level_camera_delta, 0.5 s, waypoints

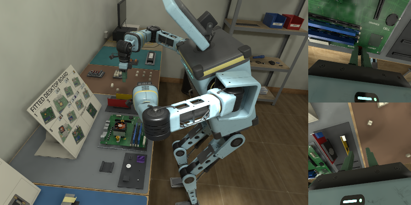R -145 633 1162, 0 100 0, 7 0 100, 36. L 3 718 844, 7 100 -1, 7 0 100, 10. Base. Camera 764, 4 57 82, 100 -7 0

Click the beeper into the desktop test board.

R500500500 L499506499500500500490 B500500500
